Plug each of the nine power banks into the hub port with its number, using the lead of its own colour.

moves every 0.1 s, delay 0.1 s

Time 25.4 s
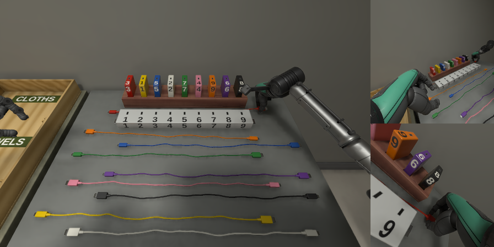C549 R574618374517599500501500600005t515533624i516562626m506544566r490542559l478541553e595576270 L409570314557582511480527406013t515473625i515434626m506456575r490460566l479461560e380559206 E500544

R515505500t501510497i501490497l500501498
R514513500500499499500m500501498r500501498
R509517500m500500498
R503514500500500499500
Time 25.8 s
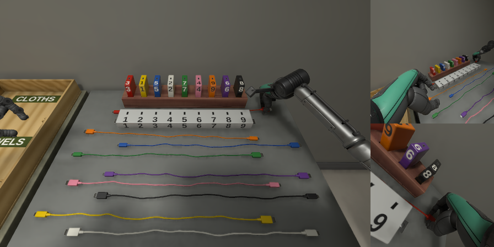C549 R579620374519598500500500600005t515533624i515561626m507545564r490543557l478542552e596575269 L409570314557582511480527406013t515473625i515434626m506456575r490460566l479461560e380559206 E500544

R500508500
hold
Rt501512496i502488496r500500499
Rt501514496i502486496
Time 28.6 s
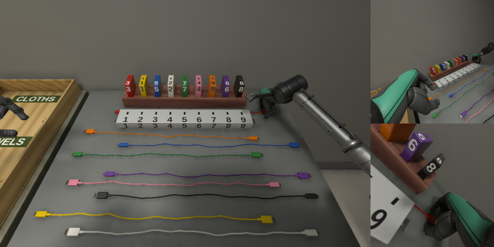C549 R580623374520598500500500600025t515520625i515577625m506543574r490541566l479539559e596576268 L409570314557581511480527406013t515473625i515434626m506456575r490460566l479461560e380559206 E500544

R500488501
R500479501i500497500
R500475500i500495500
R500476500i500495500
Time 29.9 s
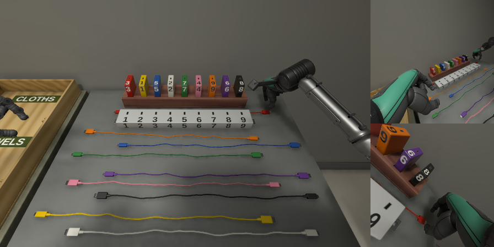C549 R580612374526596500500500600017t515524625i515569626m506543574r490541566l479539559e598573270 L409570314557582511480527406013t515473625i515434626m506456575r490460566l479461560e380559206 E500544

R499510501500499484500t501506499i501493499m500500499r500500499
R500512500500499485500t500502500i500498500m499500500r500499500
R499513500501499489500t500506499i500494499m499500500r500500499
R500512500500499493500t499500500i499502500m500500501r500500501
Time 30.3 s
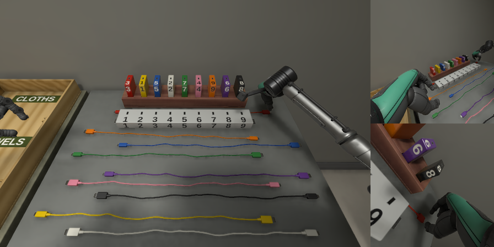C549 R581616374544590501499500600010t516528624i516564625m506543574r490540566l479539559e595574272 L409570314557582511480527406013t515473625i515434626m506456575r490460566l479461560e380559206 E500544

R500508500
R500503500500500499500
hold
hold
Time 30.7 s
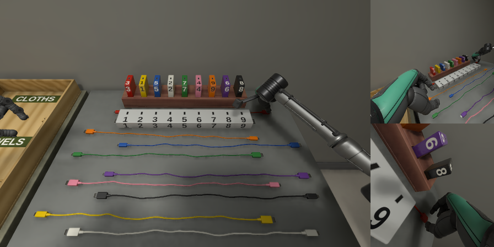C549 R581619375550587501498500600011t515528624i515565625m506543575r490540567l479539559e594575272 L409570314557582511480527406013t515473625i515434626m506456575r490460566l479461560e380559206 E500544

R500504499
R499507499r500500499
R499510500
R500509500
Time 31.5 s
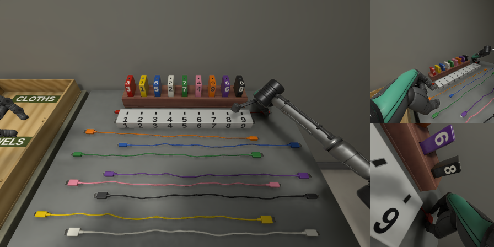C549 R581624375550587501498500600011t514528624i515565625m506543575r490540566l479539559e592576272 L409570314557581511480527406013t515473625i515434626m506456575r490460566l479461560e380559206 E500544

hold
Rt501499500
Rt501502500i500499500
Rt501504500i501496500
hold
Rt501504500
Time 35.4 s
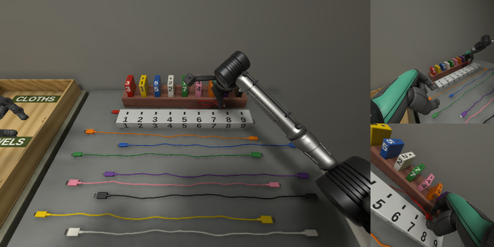C549 R528603366512599501500499600005t515533624i515561626m507545562r490543556l478542551e576579279 L409570314557582511480527406013t515473625i515434626m506456575r490460566l479461560e380559206 E500544

R449495500500501512500e474500508
R449496500500500513500e479496509
R449496500500500513500e480495509
R449495500500501513500t502511497i502489497e476496506
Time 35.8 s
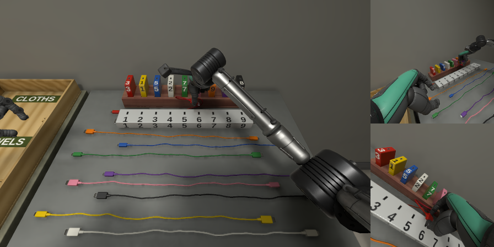C549 R506601367495600500500500600005t515533624i515561626m507545562r490543556l478542551e566579283 L409571314557582511480527406013t515473625i515434626m506456575r490460566l479461560e380559206 E500544

R450496499500501513500t502510497i502490497
R449496500500500513500
R451500500500500512500t501512497i502488496
R459511500500501510500t501514496i502486495
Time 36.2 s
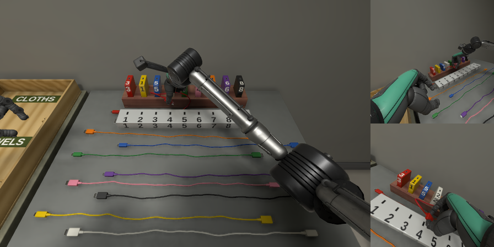C549 R484600367477597500501500600005t516533624i516561626m507545562r490543556l478542551e555577285 L409570314557582511480527406013t515473625i515434626m506456575r490460566l479461560e380559206 E500544

R470522499500501508500t501516495i502484495e488503497
R484525499500500505500t502518494i503483494e500501499
R495519500501500503500t502520493i503481493e504501500
R501511501i503480492
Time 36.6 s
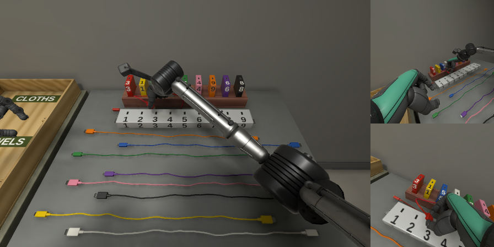C549 R470606367466594500501501600004t515534624i516561626m507545562r490543556l478542551e548578284 L409570314557582511480527406013t515473625i515434626m506456575r490460566l479461560e380559206 E500544

R501506500t502514495i501486495
Rt501509497i501491497r500500499
hold
hold
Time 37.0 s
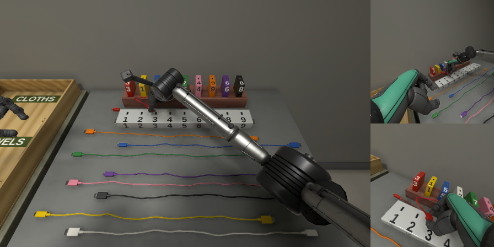C549 R470609368465594501502500600005t515533624i515561626m507545562r490543556l478542551e549578284 L409570314557581511480527406013t515473625i515434626m506456575r490460566l479461560e380559206 E500544

hold
hold
R501502500502501500500
R501505500504502501500
R501506499
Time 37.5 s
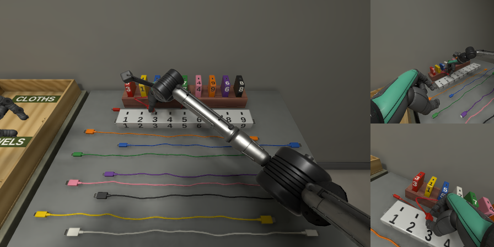C549 R470610368464593504503497600005t515533624i516561626m507545562r490543556l478542551e550579283 L409571314557581511480527406013t515473625i515434626m506456575r490460566l479461560e380559206 E500544

R501506499
R501504500
R502502500
R503501500500501499500
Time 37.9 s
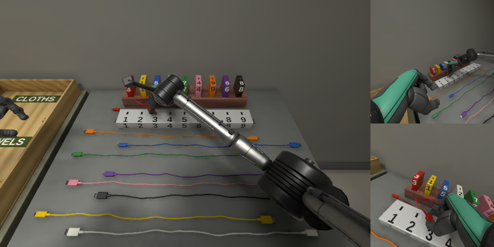C549 R471612368464593505503496600005t516533624i516561626m507545562r490543556l478542551e550580282 L409570314557581511480527406013t515473625i515434626m506456575r490460566l479461560e380559206 E500544

R504500500500501498500t501510497i502490497
R505499500499501497500t501512496i502488496
R505499500499501497500t501514496i502486495
R505499500499501497500t501516495i502484494
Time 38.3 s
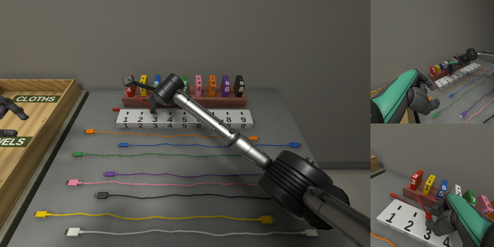C549 R472611368467594505505497600005t516534624i516561626m507545562r490543556l478542551e550580283 L409571314557581511480527406013t515473625i515434626m506456575r490460566l479461560e380559206 E500544

R505500500499500497500t501518494i502482494
R505500500499500497500t501520493i503481493
R505500500499501497500i503481493
R505500500i503480493
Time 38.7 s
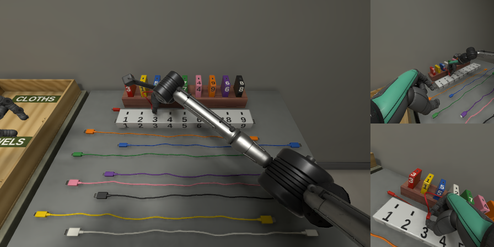C549 R474611368470595504505498600004t516534624i517561626m507545562r490543556l478542551e550579283 L409571314557581511480527406013t515473625i515434626m506456575r490460566l479461560e380559206 E500544

R504500500499500498500t500513496i501486495
Rt500511497i501488496
R500501500500500499500t500509498i501489497
Ri501491497
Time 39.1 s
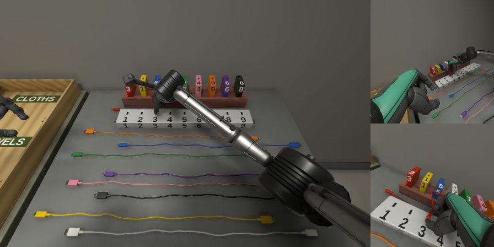C549 R475611368472596503505499600005t516533624i516561626m507545562r490543556l478542551e550579284 L409570314557581511480527406013t515473625i515434626m506456575r490460566l479461560e380559206 E500544

R500502500
Rt500512496i501489496
Rt500514496i501487496
Rt501515495i502485495
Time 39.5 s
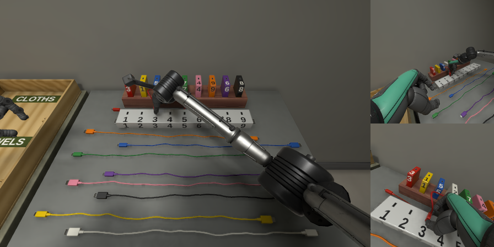C549 R475612368473596503506498600005t516534624i516561625m507545562r490543556l478542551e550579284 L409570314557581511480527406013t515473625i515434626m506456575r490460566l479461560e380559206 E500544

Rt501517494i503483494
Rt502522492i504478492m500500501
R500503500t503532485i506468485r500500501l501500501
R500505500t503533484i506466483
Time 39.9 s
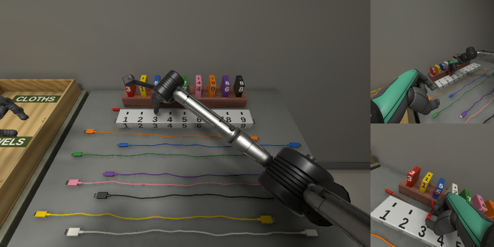C549 R475612368473596503506498600004t516534624i516561625m507545563r490543556l478542551e550579284 L409570314557581511480527406013t515473625i515434626m506456575r490460566l479461560e380559206 E500544

R500508500t503534484
R500511500t503533484r499500499
R500513500
R501514500
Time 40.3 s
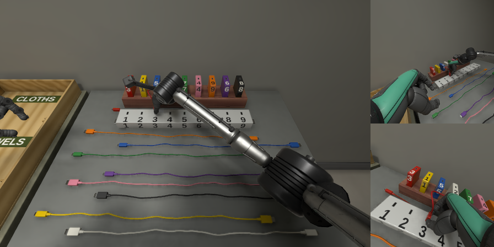C548 R475613368472596504506498600003t516535624i516561625m507545563r490543556l478542551e550579284 L409570314557582511480527406013t515473625i515434626m506456575r490460566l479461560e380559206 E500544

R500511500
hold
hold
hold
Le504511503
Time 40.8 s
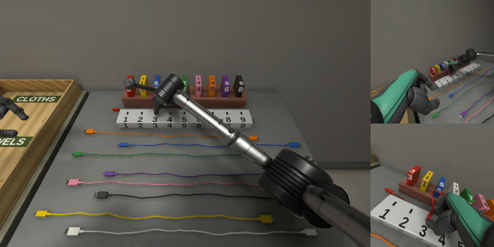C548 R475614368472596504505497600003t516535624i516561625m507545563r489543556l478542551e550579284 L409570314557582511480527406013t515473625i515434626m506456575r490460566l479461560e380559207 E500544

L499500502e508522507
L498500502e511528509
Le512528511
Le513527513
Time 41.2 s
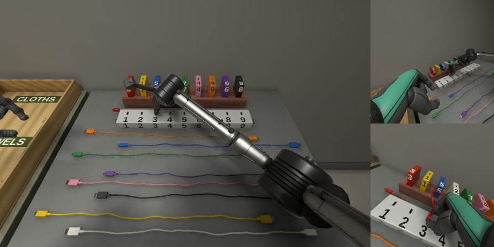C548 R475614368472596504505497600003t516535624i516561625m507545563r489543556l478542551e550580284 L409570314557581511480528406013t515473625i515434626m506456575r490460566l479461560e384569210 E500544

L498500502e514527514
L498500501500499500500e516527516
Rt502524490i504475490 L499502502499499502500t500499500i500501500e515524516
R501507500t500507498i501492498 L501505507499499506500e507512511
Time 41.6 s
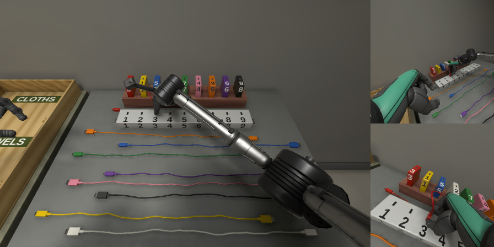C548 R475614368472596504505497600003t516535624i516561625m507545563r489543556l478542551e550579284 L409570314557581512480528406013t515473625i515434626m506456575r490460566l479461560e391580216 E500544

R500504500t500499500i499500500 L503510511499498510500
R499501500t499499500i498501500 L504514515500497514500
R500498499t499499500i499502500 L505517516500496517500
R502489499t499499500i499502500 L505517516500496519500
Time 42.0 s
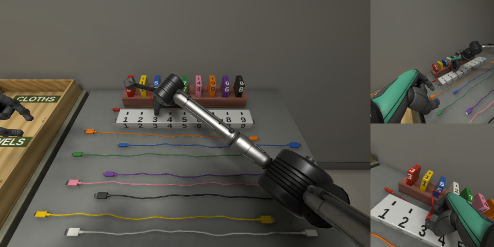C549 R475614368473596503506498600007t516532624i516563626m507545563r489543556l478542551e550579283 L410574317546588512479524405012t515472625i515435626m506457575r490460566l479461560e390579217 E500544

R504479499t500495499i499504499m500500502r500499502l500499502 L506517516500496519500
R508465499t499495500i499504499m500499505r500500504 L506517516500496519500
R511454498i500502500m500498507r500499503l501498505e511490509 L506518517500496519500
R515450492500499501500m499500504r500498506l500499504e516491508 L505518517500496519500
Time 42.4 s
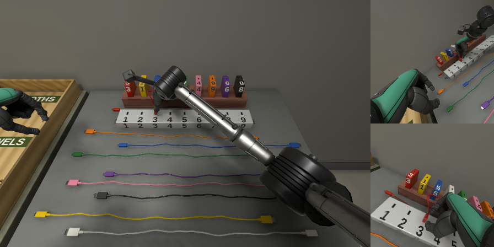C549 R477606367473596503506498600012t516529624i515567625m507545565r490542558l478541553e552578284 L411582324520597514479518404012t515472625i515435626m506457575r490460566l479461560e386574219 E500544

R518453483501497502500i500499500m499501504e523495504 L506518517500496518500
R522462471502495503500m500500502r500499505l500500502e533502496 L506518516500496518500
R526472461502494504500m500500502r500500502l501500502e540508488 L506518516500496518500
R533481459502493505500m500500502r500500502 L505518517500495519500
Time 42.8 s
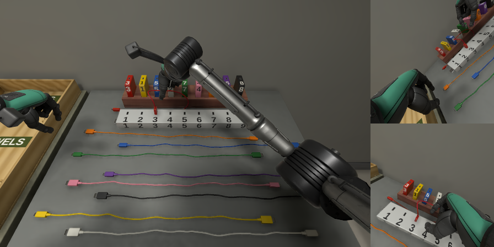C549 R485586358469595505501495600014t515527624i515567625m506544571r490540565l478540557e566577284 L413591332490599513480511403012t515472625i515435626m506457575r490460566l479461560e379565228 E500544

R539485462503493505500m500500502l501500501 L504519517500495519500
R545488470502493505500l501500501 L503520516500495519500
R550490478502493505500m500500501 L503521516500496518500
R554492484502493505500m500500501 L504521516500496518500
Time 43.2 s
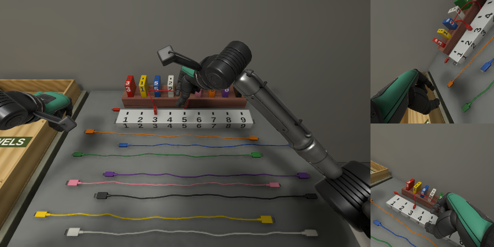C549 R499580345463593506494491599013t515527624i515567625m506544573r490540566l479539559e580581275 L413598338466593512484507402012t515472625i515435626m506457575r490460566l479461560e378563238 E500544

R555493486502494504500 L505521516499496518500
R555493487502494505500 L506522516499496519500
R555493487502494505500 L505525516499496519500
R555493487502494505500 L505530515500496518500
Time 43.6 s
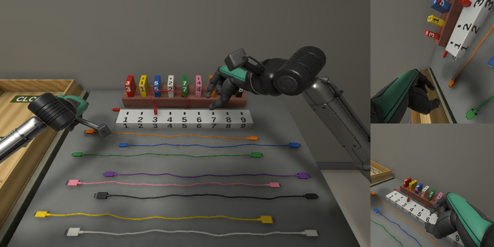C549 R524576338456590506485486598013t515527624i515567625m506544574r490540566l479539559e604578255 L415607346440579508489502401012t515472625i515435626m506457575r490460566l479461560e390576252 E500544

R555493487503494504500 L504532513500497517500
R555493488503494504500 L503528509500498513500
R554492488503494504500e518488459 L501520505500499508500
R554492488502494505500e506499465 L500512502500499504500
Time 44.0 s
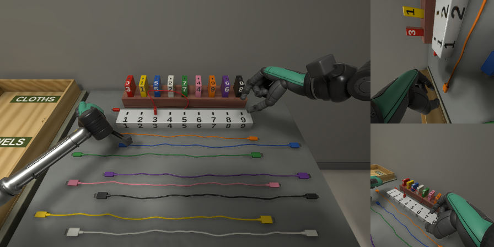C549 R546573332450587506478480595013t515527624i515567625m506544574r490540566l479539559e615570236 L416618351424565505493500400012t515472625i515435626m506457575r490460566l479461560e398582257 E500544

R554493488502494505500 L500505501
R554493488502494504500 L500501500
R550494489502494504500
R538496492502496503500
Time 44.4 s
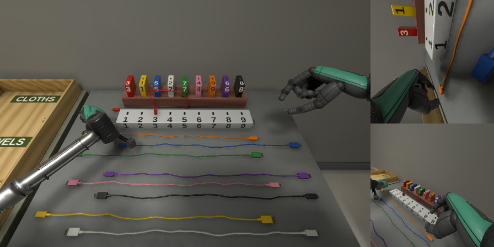C549 R568569327445583506471475592013t515527624i515567625m506544574r490540566l479539559e614573227 L416620351423563505494500400012t515472625i515435626m506457575r490460566l479461560e399583257 E500544

R525498495501497502500
R511500497
R503500499
hold
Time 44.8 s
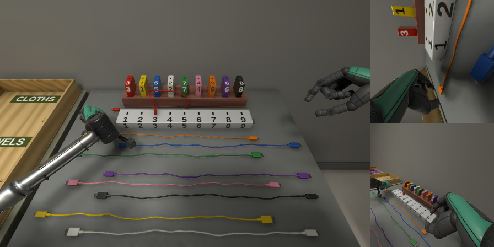C549 R577568324442582505469472591013t515527624i515567625m506544574r490540566l479539559e613574226 L416620351423563505494500400012t515472625i515435626m506457575r490460566l479461560e399583257 E500544

hold
L502504502
L504508504
L505510505
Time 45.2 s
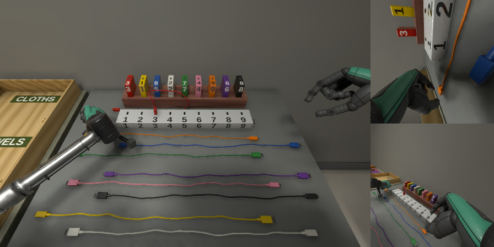C549 R577569325443582505469472591013t515527624i515567625m506544574r490540566l479539559e613574226 L417622352423563505494500400012t515472625i515435626m506457575r490460566l479461560e400584258 E500544

L503511504
L502511502
L500510500
hold
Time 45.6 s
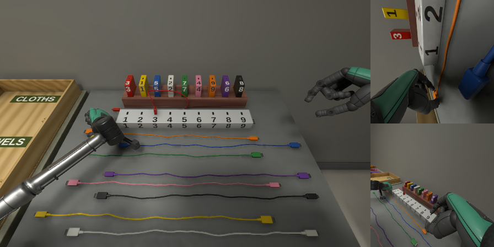C549 R577569325443582505469472591013t515527624i515567625m506544574r490540566l479539559e613574226 L418625353423563505494500400012t514472625i515435626m506457575r490460566l479461560e402585258 E500544

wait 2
Lt502496500i501503500
Lt502494500i501505500
Li501506500
L499505499t501494500i501507500
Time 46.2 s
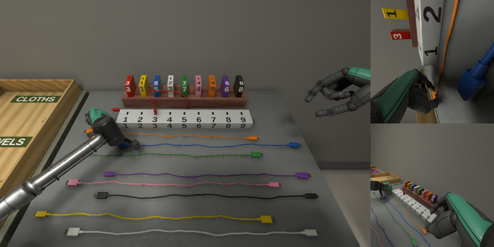C549 R577569325442582505469472591013t515527624i515567625m506544574r490540566l479539559e613574226 L418625354422563506494501400008t514469625i515436626m506457575r490460566l479461560e402585258 E500544

Lt501494499i501508499
Lt501498499i501506499
Lt502494498i502509497m500500499l500500499
Lt502490497i502513496m500500497r500500498l500500498
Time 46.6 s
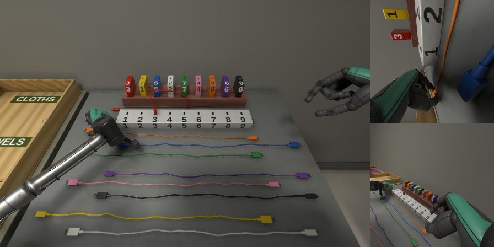C549 R577569325442582505469472591013t515527624i515567625m506544574r490540566l479539559e613574226 L418625354422563506494501400005t514467625i515437627m506457575r490460566l479461560e402585258 E500544

Lt502488497i503515495r500500497l501500497
Lm500500497r500500497
L499504498m500500497r500500497l501500497
L499498498t501490497m500500497r500500497
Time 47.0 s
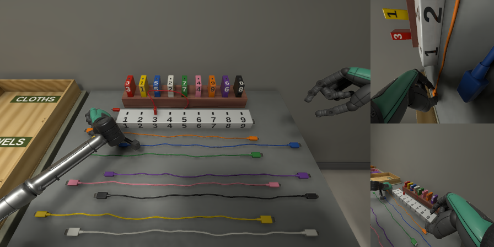C549 R577569325442582505469472591013t515527624i515567625m506544574r490540566l479539559e613574226 L418625354422563506494502400004t514465624i515437626m506456571r490460563l480461557e402585258 E500544

L499492498m500500497r500500497l500500497
L499486499
L500484500t501492498i501510497m500500497r500499497l500500498
L500489500t501495499i500507498m500500497r499499499l500499499
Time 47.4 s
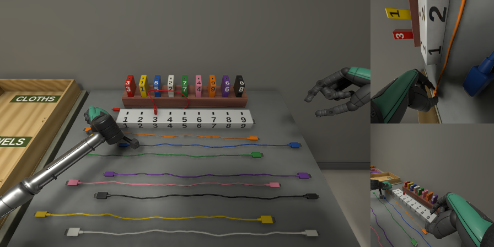C549 R577569324443582505469472591013t515527624i515567625m506544574r490540566l479539559e613574226 L418622353423563505494500400004t514466624i516438626m506456568r491461559l479461554e401584258 E500544

Lr499498500
Lm500499500l500498500
Lm500500501l500499501
L500498500t501492498i501509498
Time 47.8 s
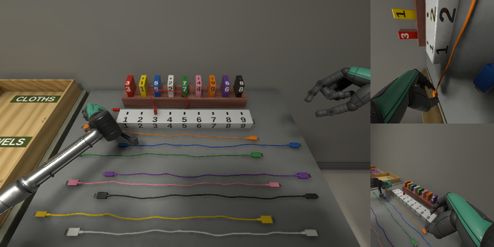C549 R577569325443582505469472591013t515527624i515567625m506544574r490540566l479539559e613574226 L418620353423563505494500400005t514467625i515438626m506456566r490459559l479459553e401584258 E500544

L500491500t501489497i501511497m500500499r500499499l500500499
L501482500i502511497m500500498r500499498
L502468500m500499498l500499498e494491506
L506457500500500499500m500499498r500499498
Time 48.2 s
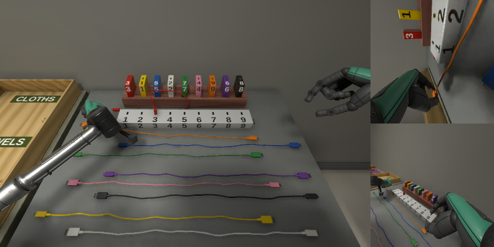C549 R577569325443582505469472591013t515527624i515567625m506544574r490540566l479539559e613574226 L418615353423563505494500400005t514467625i516439626m507456565r490458558l478459553e401583259 E500544

L518458499500500496500t502488496i502512496
L534468498499500493500t501489497i501511497
L546481497499499491500t501488496i501512496m500500499l500500499
L551491497500499489500t501489497i501511497
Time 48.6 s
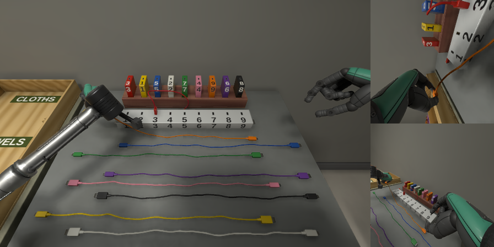C549 R577569325443582505469472591013t515527624i515567625m506544574r490540566l479539559e613574226 L428600353427568505493500400005t514467625i516439626m507455563r490457556l478458551e402581264 E500544

L552497497500499489500
L552498497500499489500
L552497497499499489500e531506515
L552497497500500488500
